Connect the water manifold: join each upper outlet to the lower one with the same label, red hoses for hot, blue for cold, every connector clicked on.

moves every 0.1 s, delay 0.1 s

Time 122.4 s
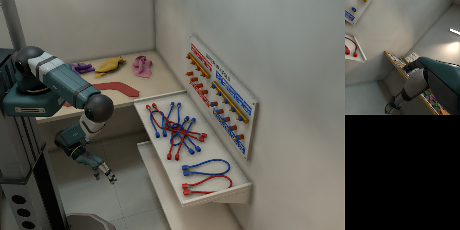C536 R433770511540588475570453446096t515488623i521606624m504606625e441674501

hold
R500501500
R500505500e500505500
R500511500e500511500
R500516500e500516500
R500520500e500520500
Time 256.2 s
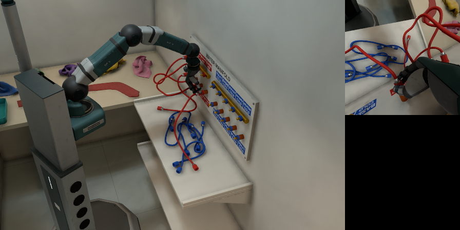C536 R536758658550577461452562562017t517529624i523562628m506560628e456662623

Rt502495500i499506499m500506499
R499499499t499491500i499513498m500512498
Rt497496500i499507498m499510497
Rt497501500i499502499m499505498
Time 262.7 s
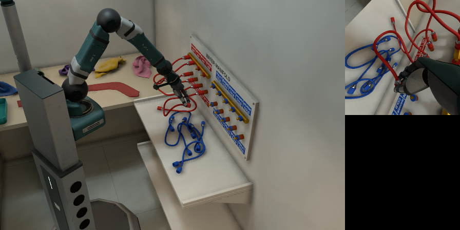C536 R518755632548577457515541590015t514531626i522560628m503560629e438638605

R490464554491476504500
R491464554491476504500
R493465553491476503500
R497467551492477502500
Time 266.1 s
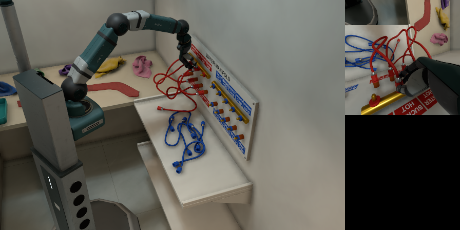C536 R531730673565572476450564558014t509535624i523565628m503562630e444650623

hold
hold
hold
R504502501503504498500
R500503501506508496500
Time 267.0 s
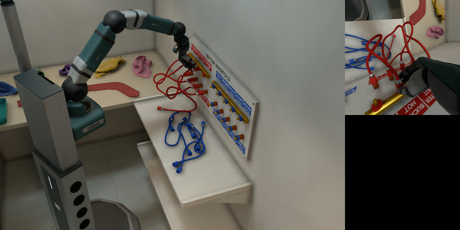C536 R529731673566570475461561569013t503534623i522561628m502562630e440645620

Rt523511499i499487496
Rt525516497
Rt525525493i498488496
Rt523533488m501488495
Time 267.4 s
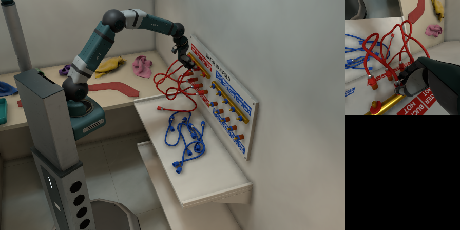C536 R529731674567570475462561569015t517529626i523559627m503558628e440645620

Rt515537485
hold
hold
hold
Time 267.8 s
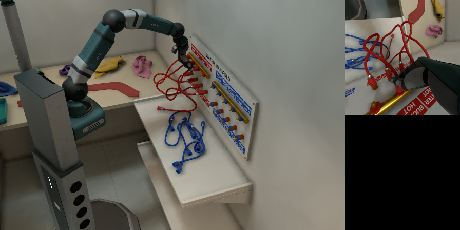C536 R529731674567570475461561569001t536543622i521561628m502557628e440645620

hold
hold
hold
hold
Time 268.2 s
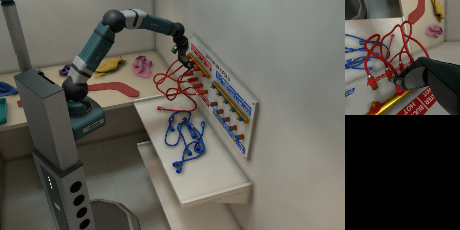C536 R529731674567570475461561569001t536543622i521561628m502557628e440645620

hold
hold
Rt487492503i499489497m502491496
Rt482483502i500507498m503509496
Rt479473501i500514497m503517496
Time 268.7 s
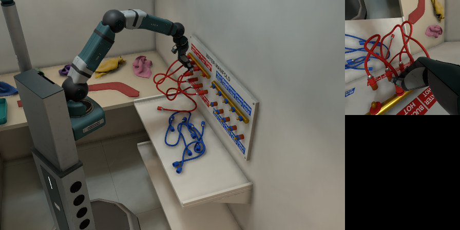C536 R529731674567570475461561569005t534539624i521559627m502557628e440645620

Rt480477498i501517496m502519496
Rt486488498i500509499m501512499
Rt497501500i500501501
Rt502506501
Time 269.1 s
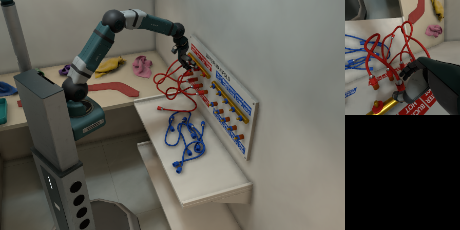C536 R529731673566570475462561570043t511516623i521574624m505573624e440645620

Ri500497501m500503501
Rt503503500
Ri500499500m500502501
Rt501501500
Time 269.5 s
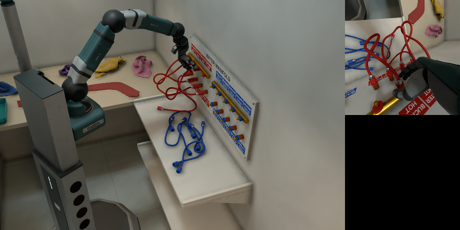C536 R529731673566570475462561570036t514522624i521571626m505574624e440645620

Rm499501501
hold
R492497501500500500500m499501501
R480492502501500499500m500500501
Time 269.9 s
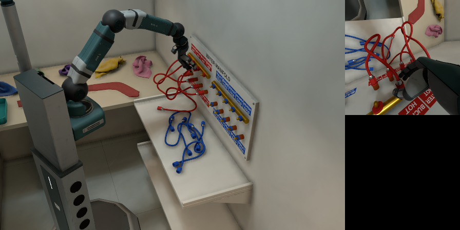C536 R529731673566570475462561570035t515522624i521571626m504573625e440645620

R463495501505503498500
R448504498511508496500
R443519494516513495500m500499500
R444532490520517496500m500499499
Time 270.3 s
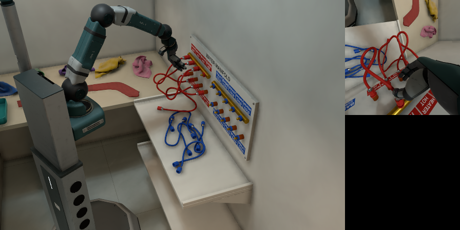C536 R512731672568570477470554579035t515522624i521571626m504573626e430637615

R446539489522518498500
R447542491524518499500
R451546496526517500500m500499500
R456550503527515502500
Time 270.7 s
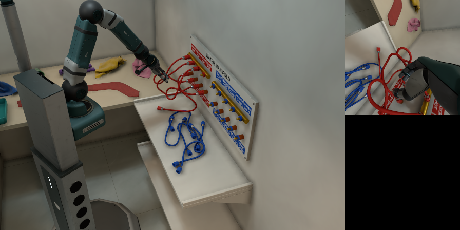C536 R488750668564575486498520598034t515522624i521571626m504572625e420632612

R463553512527513504500
R470555520527511506500
R476556526526510507500
R480556528526508508500
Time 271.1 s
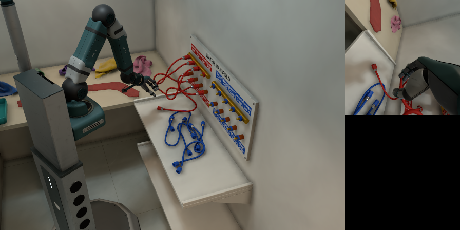C536 R476770674558581503514487598034t515522624i521571626m504571625e429641625

R486555530526509511500
R493555532526511515500
R509544530522513518500
R529527526515516521500
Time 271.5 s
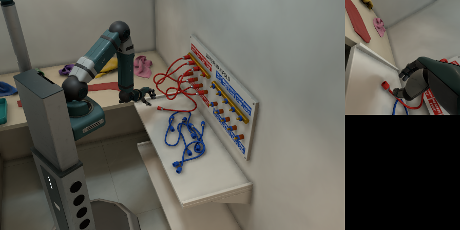C536 R471794686544586525533458584034t515522624i521571626m504571625e441668646

R537512520509515520500
R532503513505512515500
R521500507502507509500
R510499503501503504500
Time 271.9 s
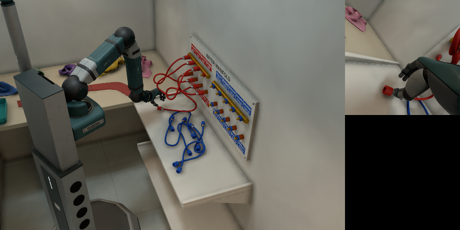C536 R483799694527592529559460570034t515522624i521571626m504571625e446675647

hold
hold
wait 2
R500514499
R500526500
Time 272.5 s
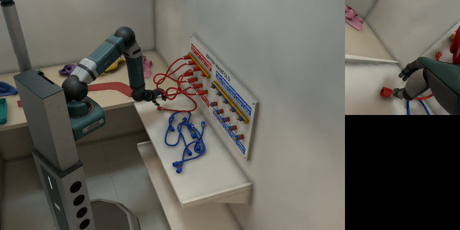C536 R484799694526592529561461569034t515522624i521571626m504571625e446674646

R504526507
R508517515
R511509521500499500500
R513503526500498500500
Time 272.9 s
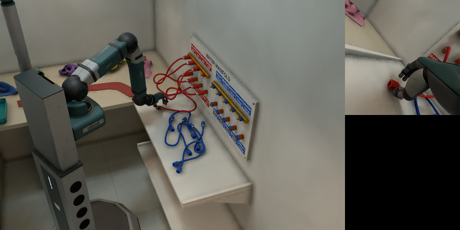C536 R486808697526592529561461569034t515522624i521571626m504571625e448684649

R517500528
R519501527
R521501525t500499501
R523500524
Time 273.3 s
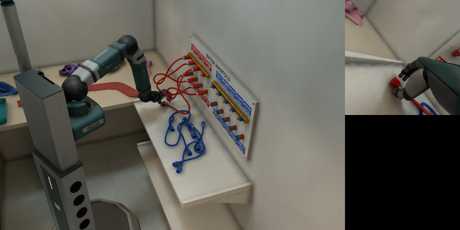C536 R493809708525592529560461570033t515523624i521571626m504571625e448687650

R526500521501501499500
R527500519
R527498517500501500500t500499500
R524493514500501500500
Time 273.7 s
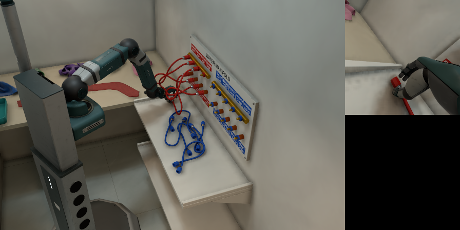C536 R503808718526592529560461570034t515523625i521571626m504571625e450692651

R516482508
R507474501501502501500
R503481492504508512500
R503494484506516522500
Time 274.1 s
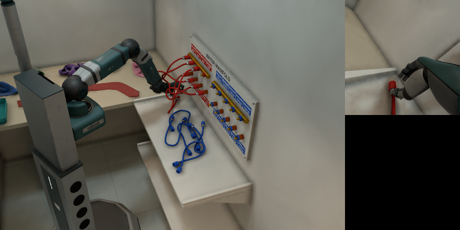C536 R510801721524592529563462567034t515522625i521571626m504571625e450688649

R504502481506520526500
R504503482506520524500
R503503486504516519500
R502501490503511513500
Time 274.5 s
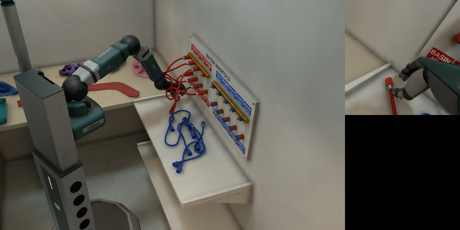C536 R510802714500594535589484543034t515522625i521571626m504571625e452684646

R502500495501506506500
hold
R501500499500500500500
hold
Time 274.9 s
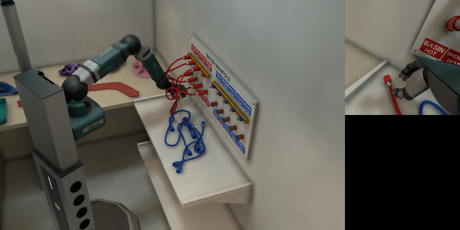C536 R510802712495593536593491536034t515522625i521571626m504571625e453684645

R498499503498499501500
R487495523490495509500
R476490542481490516500
R472487547478488517500
R474488542479489515500
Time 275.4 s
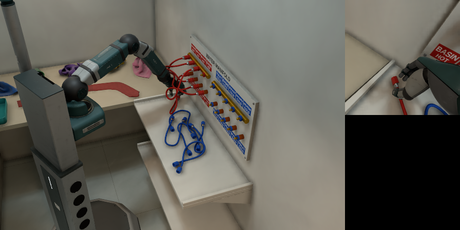C536 R505800721482596522590507543035t515522625i521571626m504571625e449685648

R477486536481489513500
R484474527485483506500
R493462515491478499500
R506461497500479491500
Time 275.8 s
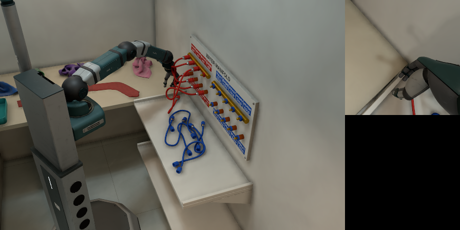C536 R495793734465593491577534553035t515522625i521571626m504571625e445698656

R515468482507484486500
R518478476511487482500
R517495477516490477500
R516515480520494475500
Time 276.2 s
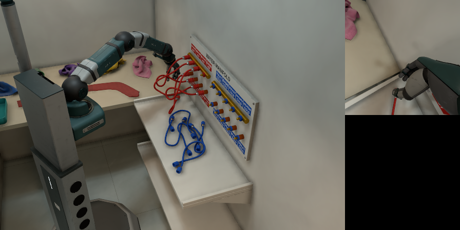C536 R502779729490599493565512575035t515522625i521571626m504571625e444676649

R511535487522499477500
R507546494521501482500
R504543497518502487500
R502530498513502491500
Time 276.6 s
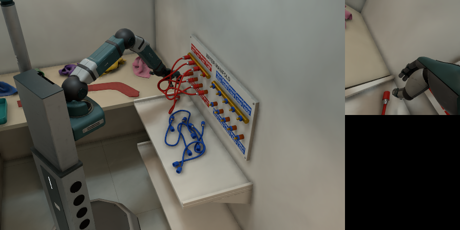C536 R507791725518597519561474575035t515522625i521571626m504571625e446680649

R501514499
hold
R500500501
R500500500500500500500
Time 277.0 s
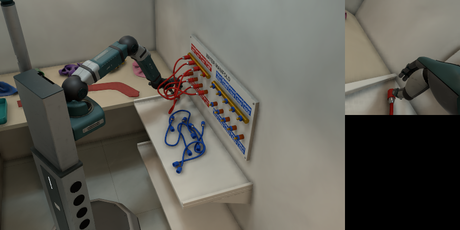C536 R508799725525592530560461570035t515522625i521571626m504571625e448688650

R500500500
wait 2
R499514501
R500526501
R507526497500501500500
R515517493501502499500
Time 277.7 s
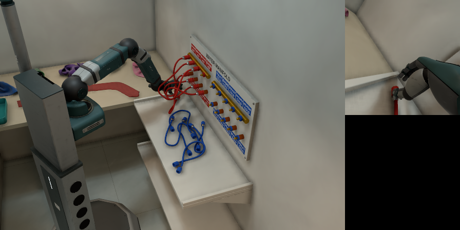C536 R507804726525592530560461570035t515522625i521571626m504571625e449693651

R520505489501503499500t500501500
R521495488500504500500
R514482492
R506474496
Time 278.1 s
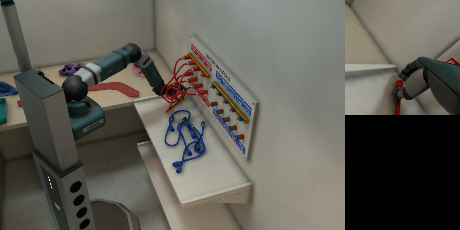C536 R515807722527592529563460567034t515522625i521571626m504571625e452697649

R501480498
hold
hold
hold
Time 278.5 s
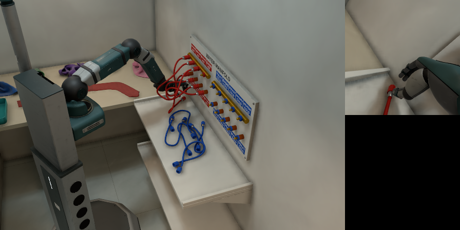C536 R516800721527592529563461567034t515523625i521571626m504571625e452690648

R500499500
hold
hold
R498501496509507507500
